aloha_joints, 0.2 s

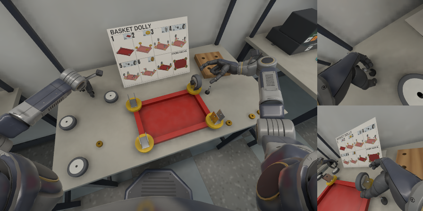R joints 40 56 -34 40 95 -87 -16, 596 -243 123, -28 82 -49, 95 32 0, 85, tips 15 -3 124, 24 96 126, 6 97 125, -10 40 66, -22 40 59. L joints 62 66 -95 82 34 -63 65, 567 380 15, 0 -1 -100, -84 -54 0, 40, tips 15 -19 124, 24 -74 126, 6 -74 125, -10 -40 66, -22 -39 59. Torso joints 551. Base. Head 0 57. Camera 104 0 598, 54 0 -84, 0 -100 0
[1.085, 1.161, -1.650, 1.434, 0.589, -1.104, 1.142, 0.42, 0.015, -0.019, 0.124, 0.024, -0.074, 0.126, 0.006, -0.074, 0.125, -0.010, -0.040, 0.066, -0.022, -0.039, 0.059, 0.691, 0.982, -0.600, 0.700, 1.654, -1.511, -0.287, 0.88, 0.015, -0.003, 0.124, 0.024, 0.096, 0.126, 0.006, 0.097, 0.125, -0.010, 0.040, 0.066, -0.022, 0.040, 0.059, 0.551, 0.000, 0.000, 0.000, 0.002, 0.998]

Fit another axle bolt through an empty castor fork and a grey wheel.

[1.085, 1.160, -1.651, 1.433, 0.589, -1.104, 1.141, 0.33, 0.015, -0.024, 0.124, 0.024, -0.068, 0.126, 0.006, -0.070, 0.125, -0.010, -0.040, 0.066, -0.021, -0.039, 0.060, 0.690, 0.982, -0.600, 0.699, 1.654, -1.511, -0.287, 0.88, 0.016, -0.003, 0.124, 0.024, 0.097, 0.125, 0.006, 0.097, 0.125, -0.010, 0.040, 0.066, -0.022, 0.040, 0.059, 0.551, 0.000, 0.000, 0.000, 0.002, 0.997]
